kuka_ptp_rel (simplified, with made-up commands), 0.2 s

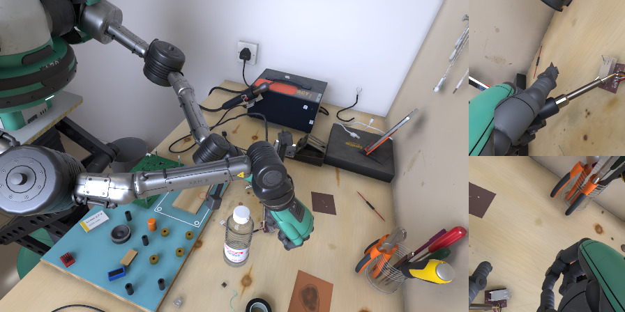R joints 71 17 -47 52 43 -73 35, 689 -149 64, -23 19 -96, 96 -14 -25, 0, tips 17 40 105, 20 51 107, 7 44 69, -10 41 61, -22 40 55. L joints 75 -3 -85 54 11 -80 56, 653 -2 38, 17 50 -85, -98 6 -17, 0, tips 66 -95 79, 22 -46 76, 5 -43 70, -12 -40 63, -29 -44 58. Torso joints 217. Base. Camera 618 -517 558, -9 76 -64, 98 18 7

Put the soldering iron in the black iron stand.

R: PTP_REL {A1 0.02, A2 -0.02, A3 0.01, A4 -0.08, A5 0.02, A6 0.03, A7 -0.05}
L: PTP_REL {A1 0.06, A2 0.42, A3 0.12, A4 1.06, A5 0.01, A6 -0.67, A7 -0.03}
